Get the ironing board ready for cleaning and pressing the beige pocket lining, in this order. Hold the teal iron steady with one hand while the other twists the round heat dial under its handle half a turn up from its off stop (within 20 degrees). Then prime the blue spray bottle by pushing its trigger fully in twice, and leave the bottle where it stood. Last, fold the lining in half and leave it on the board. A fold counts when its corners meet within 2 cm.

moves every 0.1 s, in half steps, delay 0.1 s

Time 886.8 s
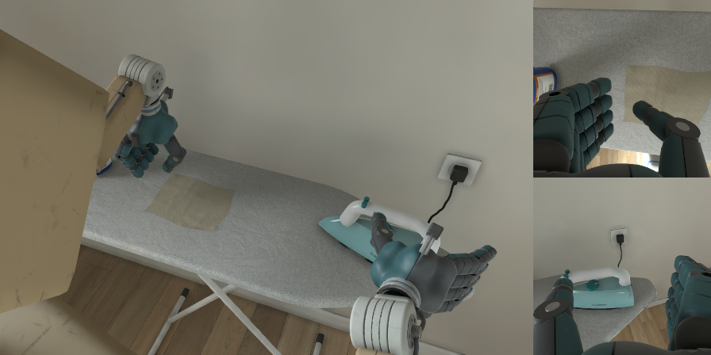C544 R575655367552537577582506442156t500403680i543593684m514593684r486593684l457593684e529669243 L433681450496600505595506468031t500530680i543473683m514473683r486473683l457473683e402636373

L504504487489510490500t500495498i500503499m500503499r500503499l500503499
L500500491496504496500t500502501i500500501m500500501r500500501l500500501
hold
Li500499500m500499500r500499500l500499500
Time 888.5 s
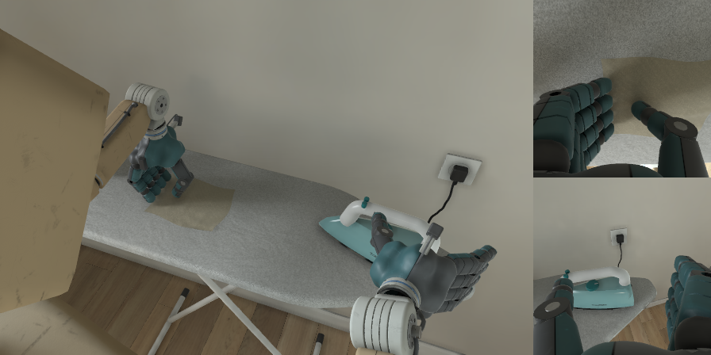C544 R575655367552537577581506442156t500403680i543593684m514593684r486593684l457593684e529669243 L438698445502600499594498466029t500529680i543474683m514474683r486474683l457474683e404640370

hold
L498500499
L498504499
L499506497
L499504497
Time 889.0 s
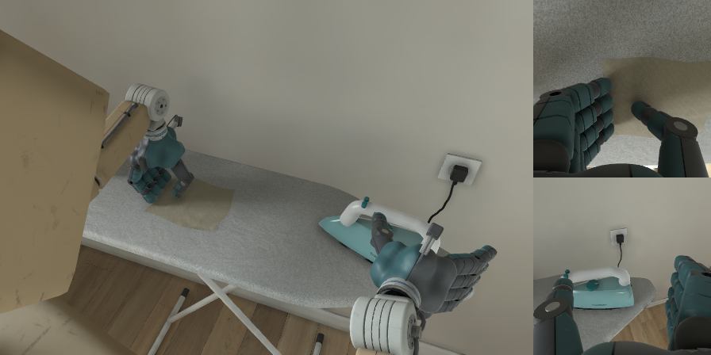C544 R575655367552537577581506442156t500403680i543593684m514593684r486593684l457593684e529669243 L438699446502600499594498466029t500529680i543474683m514474683r486474683l457474683e404640370

L499506497
hold
hold
hold
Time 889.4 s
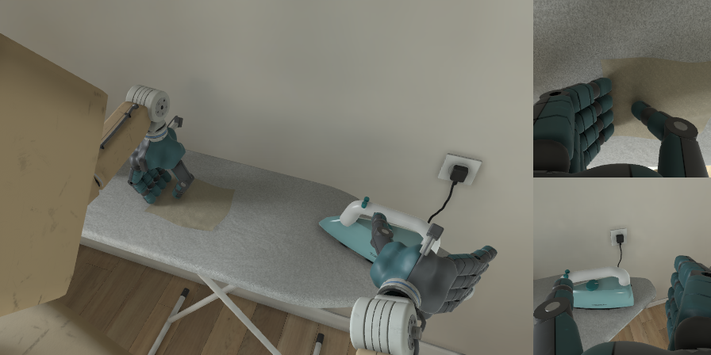C544 R575654366552537577582506442156t500403680i543593684m514593684r486593684l457593684e529669243 L438699446501600500594499466029t500529680i543474683m514474683r486474683l457474683e404640370

L497504496500500500500t500495500i500504500m500504500r500504500l500504500
hold
L499504497501500503500
L497506496t500495500i500504500m500504500r500504500l500504500
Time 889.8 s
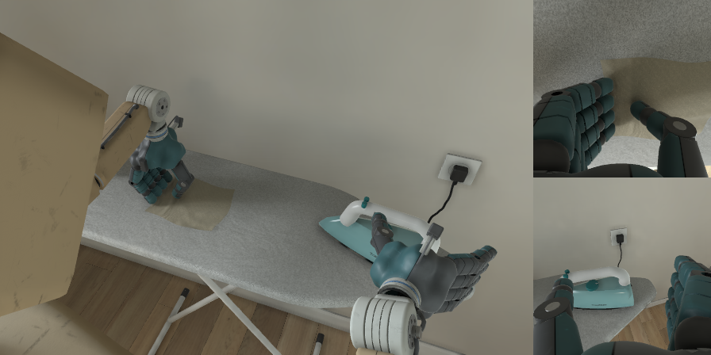C544 R576655367552537577581506442156t500403680i543593684m514593684r486593684l457593684e529669243 L439699446501600500594499466024t500526680i543477683m514477683r486477683l457477683e404640370

Lt500501500i500504500m500504500r500504500l500504500
L493504496i500504500m500504500r500504500l500504500
Lt500502500i500504500m500504500r500504500l500504500
Li500504500m500504500r500504500l500504500
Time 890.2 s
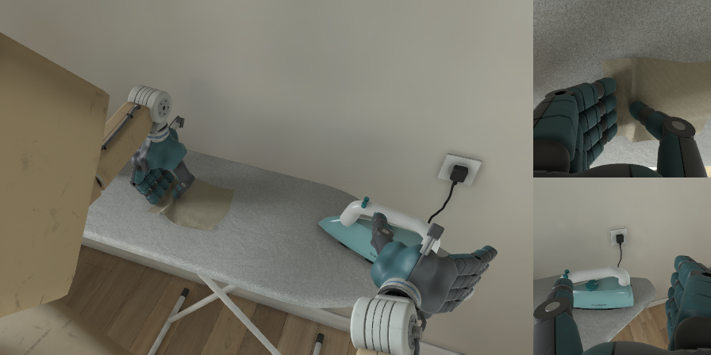C544 R576655367552537577582506442156t500403680i543593684m514593684r486593684l457593684e529669243 L439699445501600500594499466019t500526680i543481683m514481683r486481683l457481683e405640370

L495506497i500504500m500504500r500504500l500504500
Li500504500m500504500r500504500l500504500
Li500504500m500504500r500504500l500504500
Li500504500m500504500r500504500l500504500
L495504497500498500500i500504500m500504500r500504500l500504500
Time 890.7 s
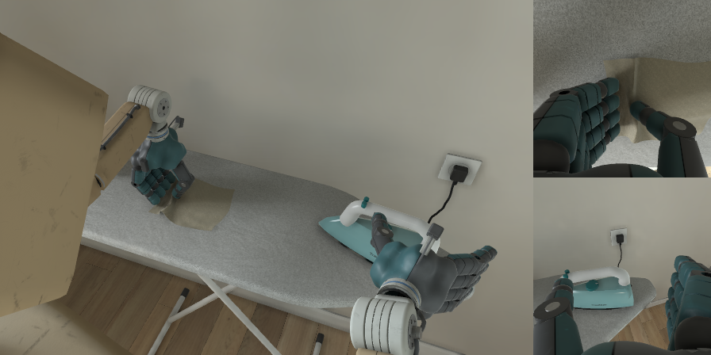C544 R576655367552537577581506442156t500403680i543593684m514593684r486593684l457593684e529669243 L439699446501600500594499466015t500527680i543486683m514486683r486486683l457486683e405640370

Li500504500m500504500r500504500l500504500
Li500504500m500504500r500504500l500504500
Lt500501500i500504500m500504500r500504500l500504500
Li500504500m500504500r500504500l500504500
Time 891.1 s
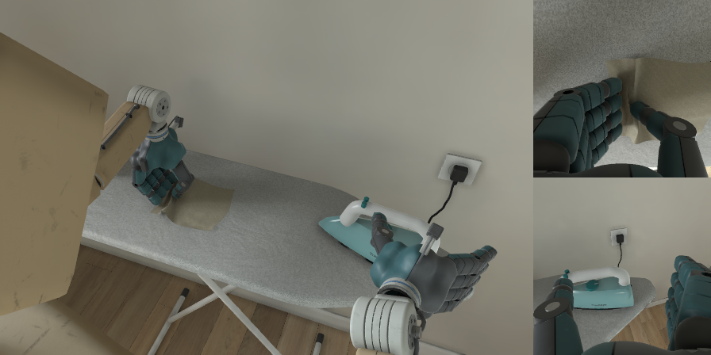C544 R576655367552537577581506442156t500403680i543593684m514593684r486593684l457593684e529669243 L439699446501600500594499466011t500527680i543490683m514490683r486490683l457490683e404640370

Li500504500m500504500r500504500l500504500
Li500504500m500504500r500504500l500504500
Lt500497500i500501500m500501500r500501500l500501500
Lt500490498i500502499m500502499r500502499l500502499
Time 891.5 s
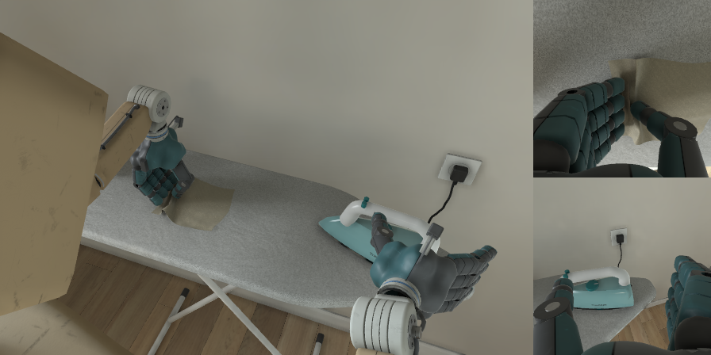C544 R576655367552537577581506442156t500403680i543593684m514593684r486593684l457593684e529669243 L439699446501600500594499466007t500528680i543495683m514495683r486495683l457495683e404640370

Lt500484494i500505497m500505497r500505497l500505497
Lt500483494i500506497m500506497r500506497l500506497
L496502496
Li500504499m500504499r500504499l500504499
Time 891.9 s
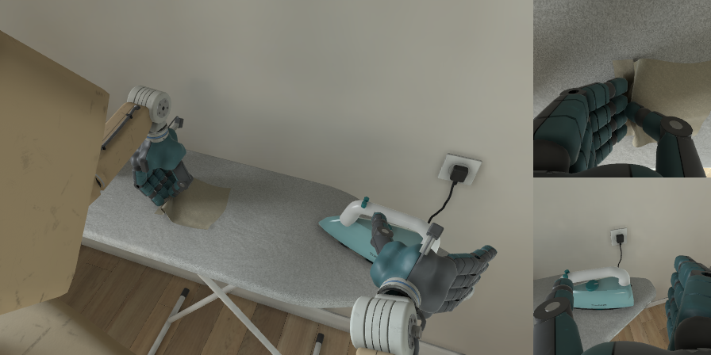C544 R575655367552537577582506442156t500403680i543593684m514593684r486593684l457593684e529669243 L438699446501600500594499467000t500516676i543498681m514498681r486498681l457498681e404640370

Lt500493498
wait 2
Lt500492497i500504499m500504499r500504499l500504499
hold
L499496497
L500486496
L503474495t500491497
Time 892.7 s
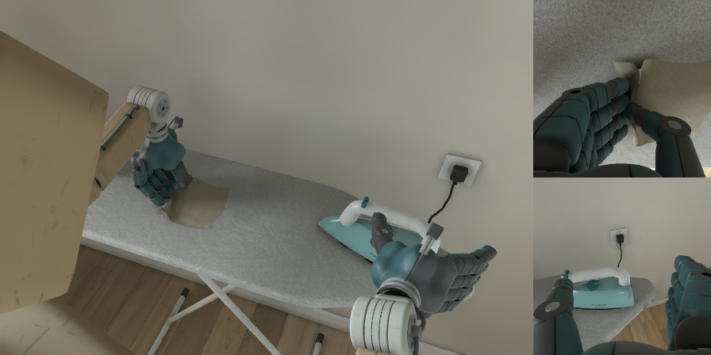C544 R575655367552537577581506442156t500403680i543593684m514593684r486593684l457593684e529669243 L439699445501600500594499467000t500515677i543500682m514500682r486500682l457500682e404640370

L510466494
L518464491i500504498m500504498r500504498
L515474492l500504498
hold
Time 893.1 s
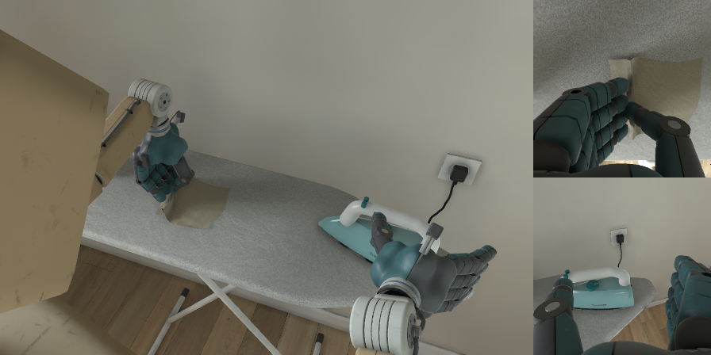C544 R575654367552537577581506442156t500403680i543593684m514593684r486593684l457593684e529669243 L442693444501600500594499467000t500515677i543500682m514500682r486500682l457500682e406640370

hold
hold
Li500500499m500500499r500500499l500500499
hold
hold
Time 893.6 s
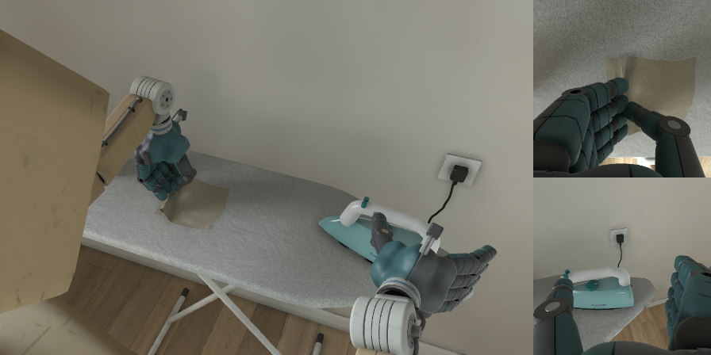C544 R575655367552537577581506442156t500403680i543593684m514593684r486593684l457593684e529669243 L442692444501600500594499467000t500514677i543498682m514498682r486498682l457498682e406639370

L499496497t500497499i500495500m500495500r500495500l500495500
L502494496t500507502i500486501m500493500r500493500l500486501
Lt500512504i500482502m500486501r500486501l500482502
L504496497t500513503m500485501r500485501
L502500496t500510503i500488501m500488501r500488501l500488501
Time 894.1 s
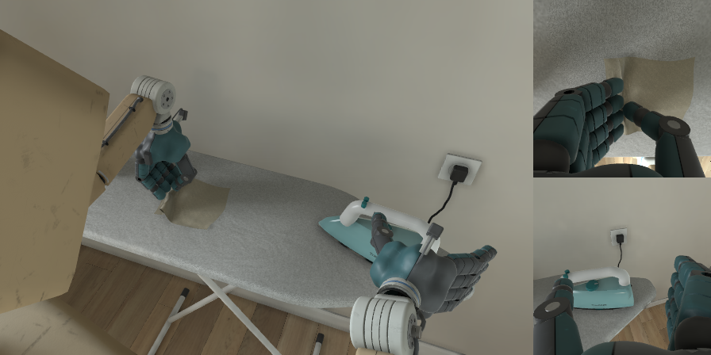C544 R576655367552537577581506442156t500403680i543593684m514593684r486593684l457593684e529669243 L442692444501600500594500467007t500519678i543486683m514486683r486486683l457486683e406639370

L502504496
L500510496t500503501
L500516496i500498500m500498500r500498500
L497520496l500499500
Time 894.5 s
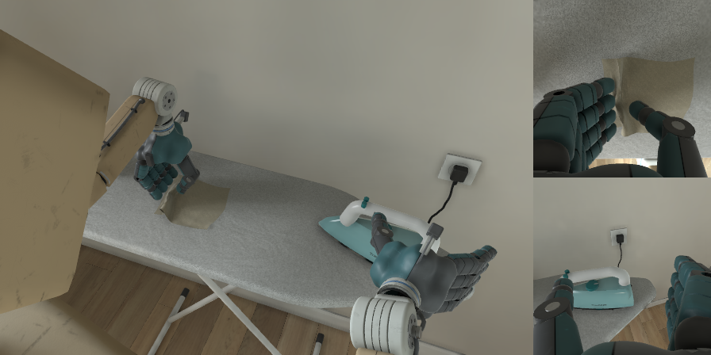C544 R576655367552537577581506442156t500403680i543593684m514593684r486593684l457593684e529669243 L443694444501600500594500467022t500526680i543477683m514477683r486477683l457477683e407640369

L497520496
L498510499
hold
hold
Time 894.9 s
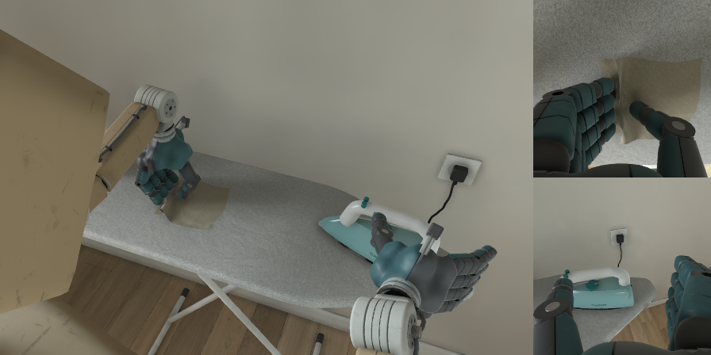C544 R575655367552537577581506442156t500403680i543593684m514593684r486593684l457593684e529669243 L443698444501600500594499467023t500526680i543477683m514477683r486477683l457477683e407640369

L497496496
L497498496
L497502496
L497504496
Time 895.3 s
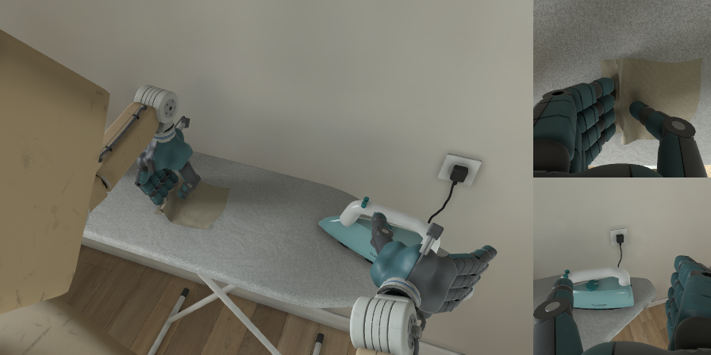C544 R575655367552537577581506442156t500403680i543593684m514593684r486593684l457593684e529669243 L443698444501600500594499467023t500526680i543477683m514477683r486477683l457477683e407640369

hold
L498500499
hold
hold
